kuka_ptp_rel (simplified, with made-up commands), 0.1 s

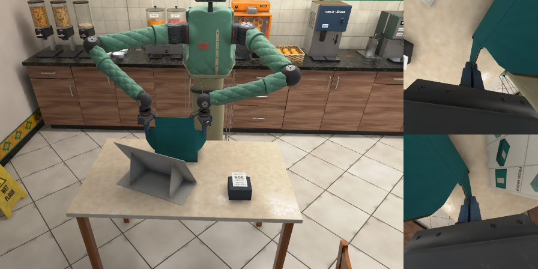R joints 91 64 -118 115 76 -65 -14, 643 -380 207, 1 -1 -100, 93 -37 1, 2. L joints 79 26 -103 108 73 -76 14, 653 -39 208, 1 0 -100, -95 -32 -1, 2. Torso joints 903. Base. Camera 2132 -44 1136, -84 0 -54, -1 100 1

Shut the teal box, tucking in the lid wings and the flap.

R: PTP_REL {A1 -0.02, A2 0.24, A3 0.18, A4 0.67, A5 0.15, A6 -0.04, A7 7.97}
R: GRIP(0.5)
L: PTP_REL {A1 -0.47, A2 -0.40, A3 0.64, A4 0.27, A5 -0.09, A6 -1.05, A7 7.77}
L: GRIP(0.5)
SET_torso({t1 -2.4})
